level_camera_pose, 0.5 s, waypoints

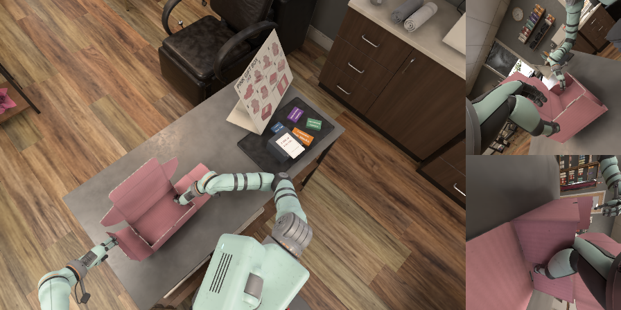R -172 1228 436, -45 79 41, -67 -1 -74, 0, tips 13 36 104, 17 45 105, 1 44 105. L -369 1068 186, 16 92 36, -55 38 -74, 44, tips 12 -11 105, 18 -67 105, 4 -68 106. Base. Camera 1252, 4 89 46, 100 -4 0
R457807359455579541433499426000t500500500i500500500m500500500 L408767296516592536445538426044t500500500i500500500m500500500 B500500500

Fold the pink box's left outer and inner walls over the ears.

R457808359453578541433499426001t505533479i499478488m503490494 L398779291531573561460568439062t500509500i500491501m500491500
